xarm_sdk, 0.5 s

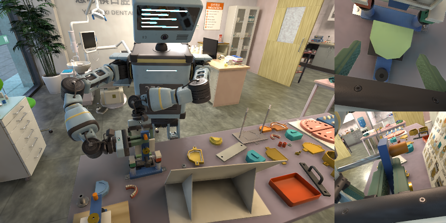R 480 -74 228, -26 97 1, 96 25 -12, 11. L 380 -103 126, 41 10 -91, 24 -97 0, 92. Base. Camera 1057 -15 678, -87 5 -48, 4 100 2
right.set_servo_cartesian([480.2, -74.3, 227.5, -84.2, -83.3, 9.1])
right.set_gripper_position(82)
left.set_servo_cartesian([380.0, -102.7, 125.7, -179.9, -24.8, 14.1])
left.set_gripper_position(711)
base.move(0.0, 0.0, 0.0)

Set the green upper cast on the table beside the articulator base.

right.set_servo_cartesian([479.9, -74.0, 227.9, -84.1, -83.4, 8.9])
right.set_gripper_position(74)
left.set_servo_cartesian([399.3, -96.3, 96.2, -180.0, -24.8, 14.1])
base.move(0.1, 0.0, 0.0)
